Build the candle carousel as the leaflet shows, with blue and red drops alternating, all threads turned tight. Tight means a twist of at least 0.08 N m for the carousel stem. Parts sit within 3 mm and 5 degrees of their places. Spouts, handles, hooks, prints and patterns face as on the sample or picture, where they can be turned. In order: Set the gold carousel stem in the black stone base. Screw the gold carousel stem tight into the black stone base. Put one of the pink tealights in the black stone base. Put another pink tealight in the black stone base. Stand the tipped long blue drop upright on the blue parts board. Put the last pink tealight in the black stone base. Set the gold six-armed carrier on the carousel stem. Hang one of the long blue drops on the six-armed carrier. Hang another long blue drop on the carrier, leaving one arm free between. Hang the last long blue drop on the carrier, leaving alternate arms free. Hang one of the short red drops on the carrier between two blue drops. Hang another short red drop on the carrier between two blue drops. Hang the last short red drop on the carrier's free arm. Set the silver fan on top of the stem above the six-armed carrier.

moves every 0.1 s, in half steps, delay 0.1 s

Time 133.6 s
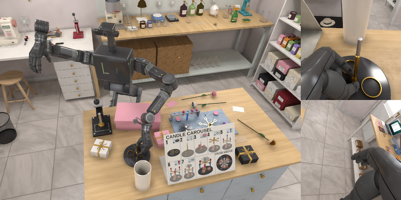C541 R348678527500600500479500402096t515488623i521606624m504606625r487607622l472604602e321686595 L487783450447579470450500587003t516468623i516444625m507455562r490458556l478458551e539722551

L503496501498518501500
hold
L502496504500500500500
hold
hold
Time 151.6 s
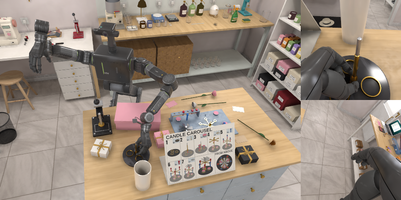C541 R348678527500600500479500402096t515488623i521606624m504606625r487607622l472604602e321686595 L486783451447579469449500586002t515466624i517442624m507457572r490460564l479461558e539723551

L502496499500530500500i505527486m500500497r500500497l501499497
L502494499500530500500m500500497
L502494499500520500500t502470486m500500497r500500497l500500498
L500494500m500500497r500499497l500500498
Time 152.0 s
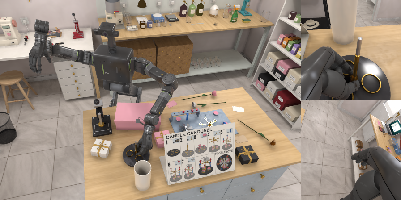C541 R348678527500600500479500402096t515488623i521606624m504606625r487607622l472604602e321686595 L486783450442579480467499594001t517466624i516443624m507457569r490460561l479460555e539723551

hold
Lt501469485i505526487m500500497r500499498l500499498
hold
L501494502498508501500
L500496500500520500500m500499498r500499499l500499499
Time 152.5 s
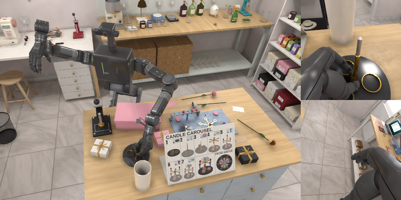C541 R348678527500600500479500402096t515488623i521606624m504606625r487607622l472604602e321686595 L486783450442579481468499595002t517466624i516443624m507456565r490459558l479460552e539723551

L501496497500530500500
L501494497500534500500
L499494498498528501500t500468485m500499499r499499499
hold
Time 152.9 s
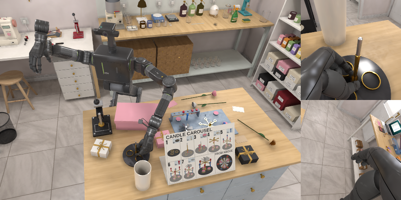C541 R348678527500600500479500402096t515488623i521606624m504606625r487607622l472604602e321686595 L486783450439579492485499599002t518467624i516443624m507455563r490458557l478459551e539729551

hold
L499494503
hold
L499494503500504500500
L500494500500514500500
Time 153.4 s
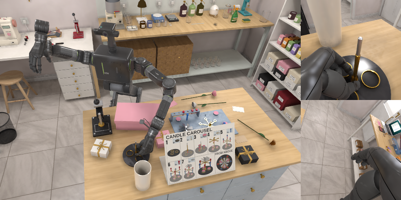C541 R348678527500600500479500402096t515488623i521606624m504606625r487607622l472604602e321686595 L486783450439579495491500600003t518467624i516443624m507455563r490458556l478459551e538731550

L499494498500526500500
L499494498500532500500t498468485
L497494499500530500500
L496494500498520501500
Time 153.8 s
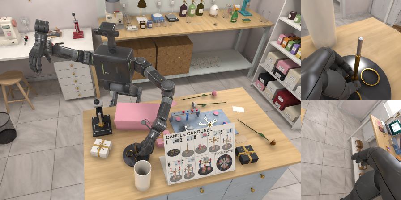C541 R348678527500600500479500402096t515488623i521606624m504606625r487607622l472604602e321686595 L486783450439579504506500600003t518467624i516443624m507455563r490458556l478459551e535736548

hold
hold
hold
L495494503500500500500t501484495i502514495
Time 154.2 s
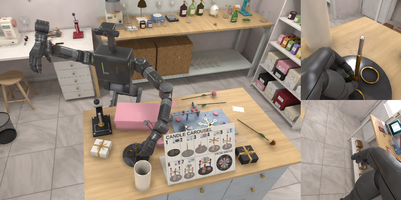C541 R348678527500600500479500402096t515488623i521606624m504606625r487607622l472604602e321686595 L487783450439579509514500599001t513465623i516443624m507455563r490458556l478459551e532737546

Lt500501500i500501500
L495496503500500500500i500499500
Lt500501500i500499500
Lt500501499i500498499
Lt501502500i500498500
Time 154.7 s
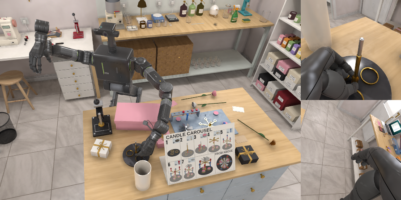C541 R348678527500600500479500402096t515488623i521606624m504606625r487607622l472604602e321686595 L486783450439579508514500599005t513468624i516441624m507455563r490458556l478459551e532737546

Lt502510500i500489500m500502503r500501502l500501502
L499496503t502517500i499483501m500501504r500502506l501502505
L508490503t502525500i499479501m500501507l500501504
L518482504t501528499i499482501m499501507
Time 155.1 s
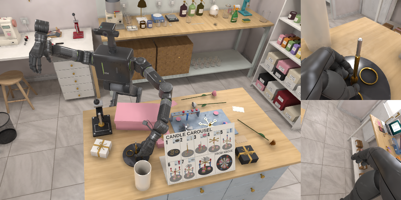C541 R348678527500600500479500402096t515488623i521606624m504606625r487607622l472604602e321686595 L486783450439579509514500599016t515475624i516431624m507456565r490459559l478460553e532737546

L526470520t501513500i500490500m499500506r500500502l500500502e526478516
L531462538499498498500t500501500m500500504r500500502
L546458557500498496500t499495501i500499500
L561458570501498493500m500500502r500500502l501500502
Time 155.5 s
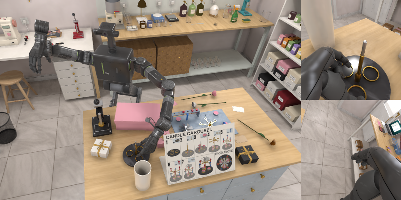C541 R348678527500600500479500402096t515488623i521606624m504606625r487607622l472604602e321686595 L491778453439579508513500599046t516497624i515415625m506456573r490460563l478460557e538733550

L574460572500498491500r500500502
L577468570499498489500t500499500
L579474569499498489500r500500501l500500501
L581476568499498489500
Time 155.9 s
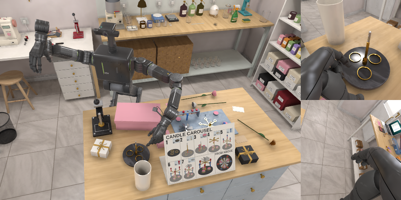C541 R348678527500600500479500402096t515488623i521606624m504606625r487607622l472604602e321686595 L506770467444583506511500599043t515493624i515414625m506456574r490460565l479460559e552729564

L582478566501498488500l500501501
L583480565500498487500
L585482564500496487500
L585484564501496488500
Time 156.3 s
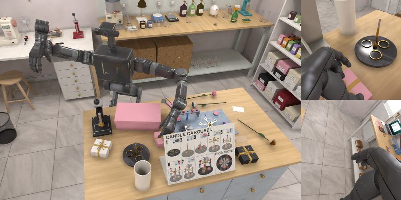C541 R348678527500600500479500402096t515488623i521606624m504606625r487607622l472604602e321686595 L524767480451587505509500600042t515493624i515414625m506456574r490460566l478461560e561728579

L585484564499498489500
L584486562498498488500
L587488563500498487500
L586488561500496487500
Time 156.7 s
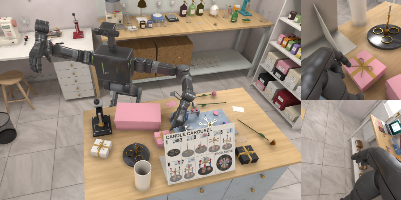C541 R348678527500600500479500402096t515488623i521606624m504606625r487607622l472604602e321686595 L542764493459591503506500600042t515493624i515414625m506456574r490460566l478461560e566729593

L588490560500496487500
L589490557500496487500e508512545
L590492555500496487500e506514537
L590494552500498487500
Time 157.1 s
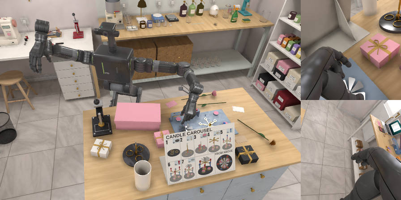C541 R348678527500600500479500402096t515488623i521606624m504606625r487607622l472604602e321686595 L562763506468595501504500600042t515493624i515414625m506456574r490460566l478461560e568730605

L591494549500498487500
L591496549502496486500
L592498551502496486500
L592498551500496487500
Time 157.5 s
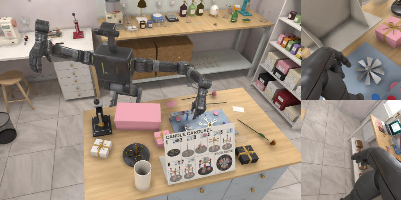C541 R348678527500600500479500402096t515488623i521606624m504606625r487607622l472604602e322686595 L582762516477597500501500600042t515493624i515414625m506456574r490460566l478461560e568732611

L591502549500496487500
L592504551502496486500
L589510550502496486500
L589514548500496487500
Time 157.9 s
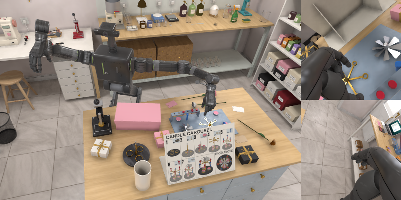C541 R348678527500600500479500402096t515488623i521606624m504606625r487607622l472604602e321686595 L602763527486599500498500600042t515493624i515414625m506456574r490460566l478461560e569732613

L589520548500496487500
L586528548501498488500
L575544540501498488500
L562554533501498488500
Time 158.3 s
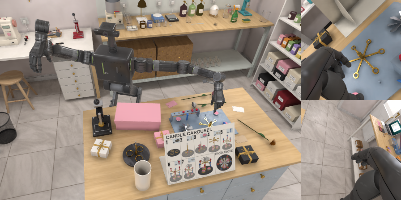C541 R348678528500600500479500402096t515488623i521606624m504606625r487607622l472604602e321686595 L621768537495600500496500600042t515493624i515414625m506456574r490460566l478461560e568731611

L539552523
L517540511500498496500
L504522503
hold
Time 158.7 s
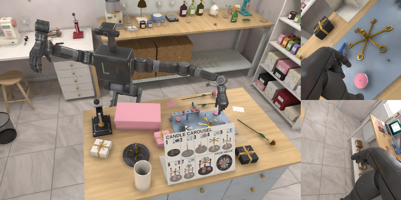C541 R348678527500600500479500402096t515488623i521606624m504606625r487607622l472604602e321686595 L631778542500600500495500600042t515493624i515414625m506456574r490460566l478461560e568732608

hold
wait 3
L496498497
hold
hold
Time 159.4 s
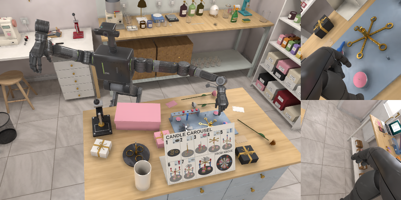C541 R348678527500600500479500402096t515488623i521606624m504606625r487607622l472604602e321686595 L631780542500600500494500600042t515493624i515414625m506456574r490460566l478461560e568733608

hold
L493508499t500495500i500505500
L490520498
L493524499i500505500
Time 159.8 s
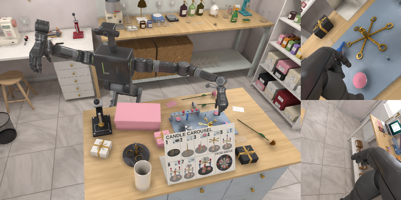C541 R348678527500600500479500402096t515488623i521606624m504606625r487607622l472604602e321686595 L631780542500600500495500600041t515492624i515415625m506456574r490460566l478461560e568733609

L495520498t500496500i500505500
L497510499i500505500
Lt500497500i500505500
Lt500496500i500505500
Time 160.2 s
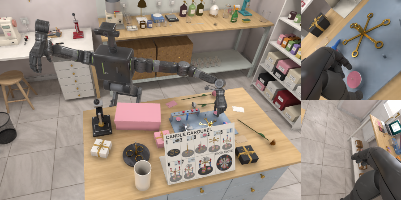C541 R348678527500600500479500402096t515488623i521606624m504606625r487607622l472604602e321686595 L630785542500600500494500600032t515486624i515422625m506456574r490460566l478461560e568734610

Lt500496500i500505500
Lt500496500i500505500
Lt500496500i500505500
Lt500496500i500505500
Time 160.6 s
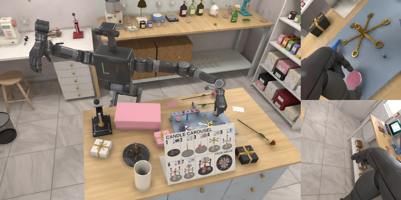C541 R348678527500600500479500402096t515488623i521606624m504606625r487607622l472604602e321686595 L630785542500600500494500600025t515482624i515427625m506456574r490460566l478461560e568734610

Lt500496500i500505500
Lt500499500i500503500
Lt500496499i500504499m500500499l501500499
Lt501493499i501507498m500500497r500500497l501500497
L496494500
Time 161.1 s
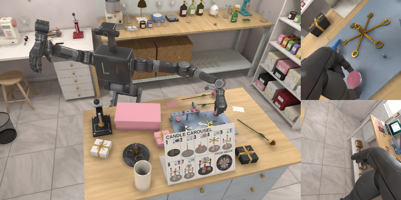C541 R348678527500600500479500402096t515488623i521606624m504606625r487607622l472604602e321686595 L630785542500600500494500600021t515480624i515431626m506456574r490460566l479461559e568734610

L492476497t501492499i501508499m500500497r500500497
L485454492500498500500t500492499m500500497r500500497l501499497e500498509
L461438477500494500500m500500497e503500523
L437432465500492500500m500500497r500500497e502500535
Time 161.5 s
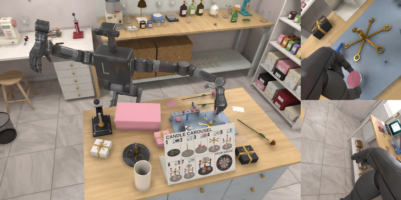C541 R348678527500600500479500402096t515488623i521606624m504606625r487607622l472604602e321686595 L628779540500600500493500600020t515479624i515432626m506456570r490460562l479461556e568733611

L419440452500490500500m500500497r500499497l500499498
L409454446500486500500
L402466443500486500500m500500497
L401472441500486500500
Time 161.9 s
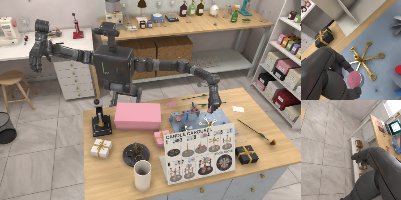C541 R348678528500600500479500402096t515488623i521606624m504606625r487607622l472604602e321686596 L611768531501600500485500599020t515479624i515432626m506456567r490459559l479459553e568733618

L401478441501486502500m500499498r500499499l500499499
L400482442501486502500
L399484440499486503500
L399486440498486501500
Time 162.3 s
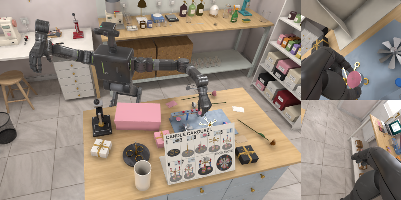C541 R348678527500600500479500402096t515488623i521606624m504606625r487607622l472604602e321686595 L591764519500600501476500597020t515479624i515432626m506455564r490458558l478459552e568730617

L399488440500486500500
L399490440500486500500
L399492440501486502500
L400494442501486502500
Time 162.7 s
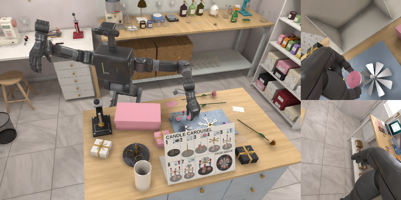C541 R348678527500600500479500402096t515488623i521606624m504606625r487607622l472604602e321686595 L570762506500600500466500594020t515479624i515432626m506455564r490458558l478458552e568729608

L400494442500484500500
L400494442500484500500
L401496441500486500500
L400498442500486500500e469496410
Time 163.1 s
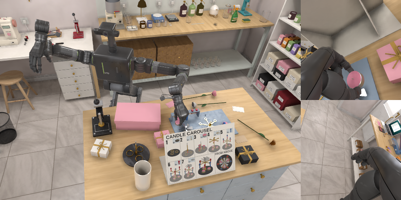C541 R348678527500600500479500402096t515488623i521606624m504606625r487607622l472604602e321686595 L550762494500600501456499590020t515479624i515432626m506455564r490458558l478458552e565728591

L400500442500486500500e462488409
L400500442499486498500e452492408
L402504443499486498500e446496411
L401508444500486500500
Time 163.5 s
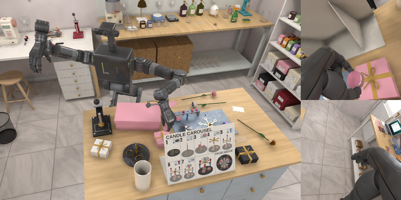C541 R348678527500600500479500402096t515488623i521606624m504606625r487607622l472604602e321686595 L529762481500600501447500585020t515479624i515432626m506455564r490458558l478458552e557727572

L401508445498486501500
L401512445498486501500
L404520446500486500500
L407528447499486498500
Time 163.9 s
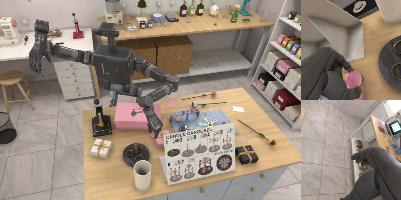C541 R348678527500600500479500402096t515488623i521606624m504606625r487607622l472604602e322686595 L508765469500600500439499579020t515479624i515432626m506455564r490458558l478458552e543727554

L413542451499488498500
L427552459500490500500e421514453
L454552477498494501500
L478542489
